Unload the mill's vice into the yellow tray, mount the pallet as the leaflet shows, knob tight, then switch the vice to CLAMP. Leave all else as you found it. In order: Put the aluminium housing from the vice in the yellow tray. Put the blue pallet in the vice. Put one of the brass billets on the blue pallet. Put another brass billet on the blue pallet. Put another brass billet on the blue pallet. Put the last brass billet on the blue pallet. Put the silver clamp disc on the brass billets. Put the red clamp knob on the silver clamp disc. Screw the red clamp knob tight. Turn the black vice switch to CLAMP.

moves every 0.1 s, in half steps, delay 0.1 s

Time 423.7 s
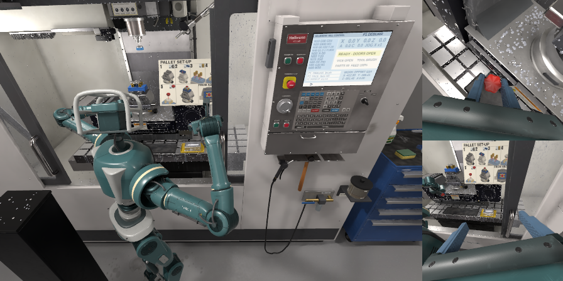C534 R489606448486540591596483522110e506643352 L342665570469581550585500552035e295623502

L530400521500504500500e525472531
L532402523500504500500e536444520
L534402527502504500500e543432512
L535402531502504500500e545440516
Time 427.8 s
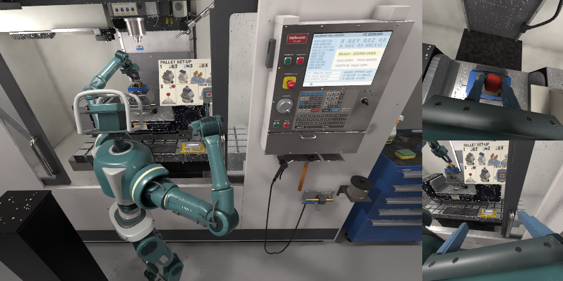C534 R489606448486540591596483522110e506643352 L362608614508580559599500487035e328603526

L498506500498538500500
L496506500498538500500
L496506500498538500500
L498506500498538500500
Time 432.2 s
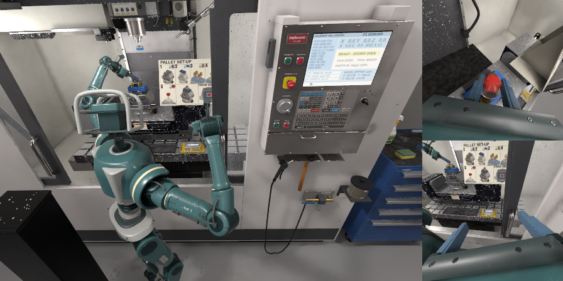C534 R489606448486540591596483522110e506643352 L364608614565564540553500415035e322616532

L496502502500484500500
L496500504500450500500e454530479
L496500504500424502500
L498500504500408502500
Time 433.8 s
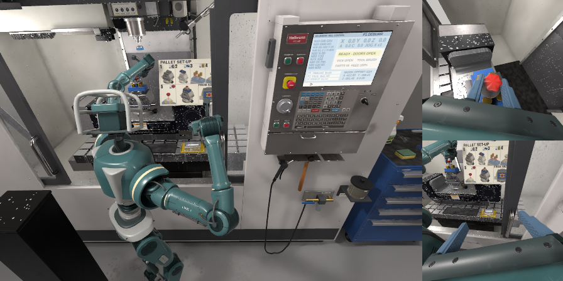C534 R489606448486540591596483522110e507643352 L360608614434564539551500586035e358596531

L497502506498574500500
L498502504498592500500
L500504504498602500500e351560478
L500504504498608500500
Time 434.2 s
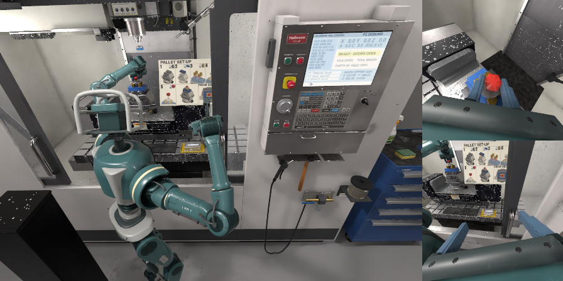C534 R489606448486540591596483523110e507643352 L361608615466564569590500544035e329601525

L502506502498612500500
L502506500498610500500
L502506498498606500500
L500506498500602500500
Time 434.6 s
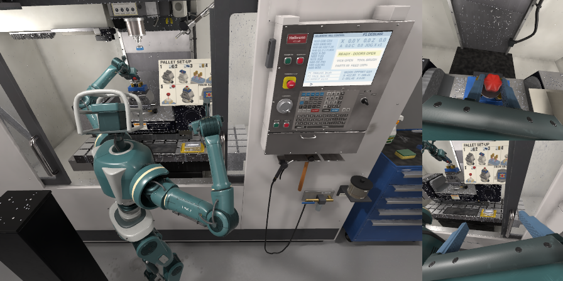C534 R489606448486540591596483523110e506643352 L363607615527564572594500465035e314620528

L498506498500596500500
L498504496500582500500
L498504498500560500500
L496504500500526500515
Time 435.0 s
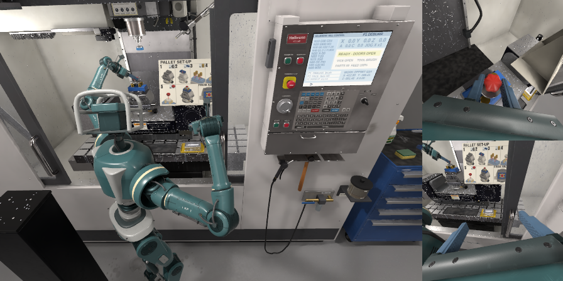C534 R489606448486540591596483522110e506643352 L363608614565564541554500416035e322617532

L494504501500490500509
L492506503498456500500
L496502504498430502500e454532478
L498500504500410502500
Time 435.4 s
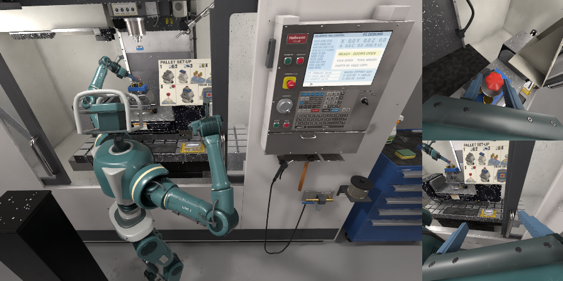C534 R489606448486540591596483523110e507643352 L362609614558565550566499424044e315621530

L498498504502400500500
L494498501502394500500
L492498501500392500500e548412480
L494498499500388500500e587398490
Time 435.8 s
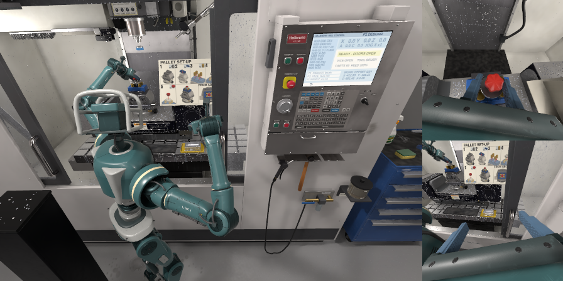C534 R489606448486540591596483522110e507643352 L361608615509564576599500488044e318610525

L496498500500390500500
L496500498500392500500
L498498496502400500500
L503498494502418500500
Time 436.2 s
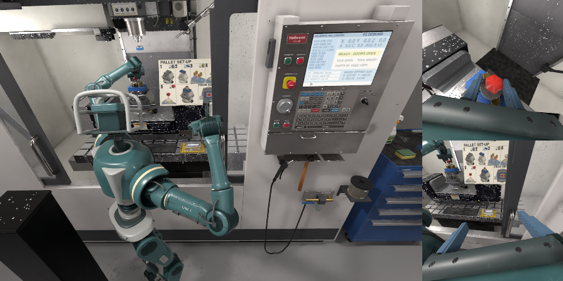C534 R489606448486540591596483522110e507643352 L360608615451564559577501563044e346595527

L502500496502440500500
L500502498500462500500
L498500498500484500500
hold
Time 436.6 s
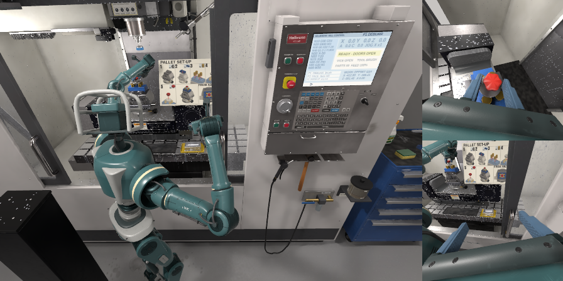C534 R489606448486540591596483522110e507643352 L360608614432564535546500589044e363598533

hold
hold
L500500504500516500480
L498500504500536500500
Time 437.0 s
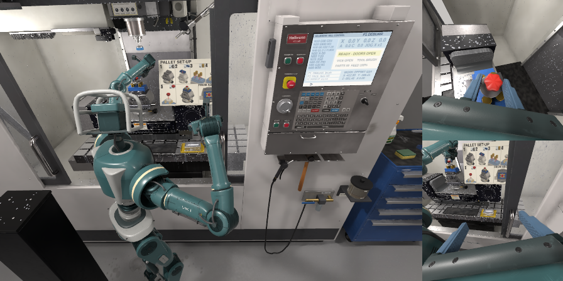C534 R489606448486540591596483522110e507643352 L360608614432564536547500588044e361597532

L496500502498560498500e387488467
L496502504498580498500
L498504504498596500500
L500504504500608500500
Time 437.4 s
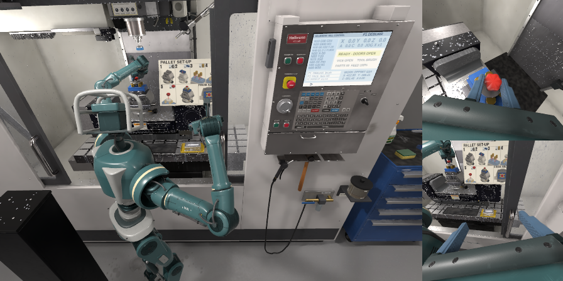C534 R489606448486540591596483523110e506643352 L361608615458564564583500555034e334598525

L500504504498612500500
L500506502498610500500e410608514
L502506500500608500500
L502506498500606500500
